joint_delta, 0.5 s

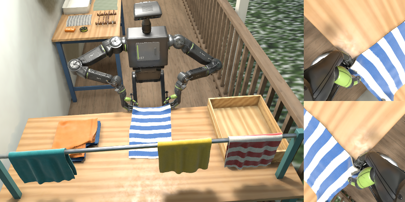R joints 64 64 -95 134 49 -51 166, 350 -113 835, 16 87 -47, 27 -50 -82, 24, tips 15 27 125, 21 67 125, 4 67 125, -13 67 122, -28 69 109. L joints 22 56 -48 134 51 -69 148, 348 108 833, 14 -87 -47, -26 -49 83, 23, tips 15 -27 125, 21 -66 125, 4 -65 125, -13 -67 121, -28 -69 109. Torso joints 391. Base. Camera 1754 -48 2119, -75 3 -66, 6 100 -3

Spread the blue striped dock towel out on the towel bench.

R508585503498554536412499t500500500i500500500m500501500r500500500l500500500 L473594537495558567452501t500500500i500499501m500496501r500500500l500500500 B500500500
